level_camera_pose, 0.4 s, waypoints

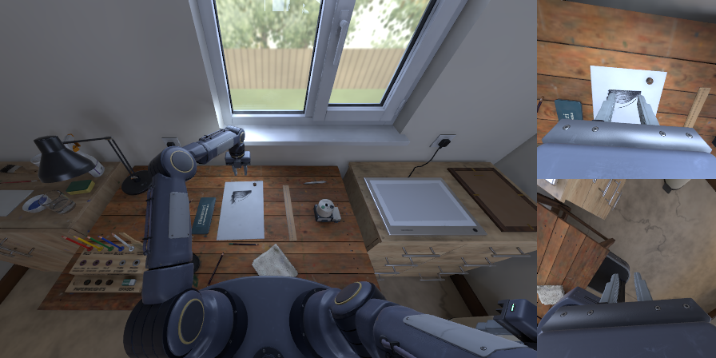R 471 497 -13, 0 100 0, 64 0 -76, 27. L -139 664 598, 0 100 -1, 100 0 3, 39. Base. Head 0 50. Camera 781, 0 77 64, 100 0 0
R618624247500600500564500424027 L465666400500600499600500503039 B500500500 E500500

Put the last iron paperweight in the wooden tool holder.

L479673402500600500600500500039
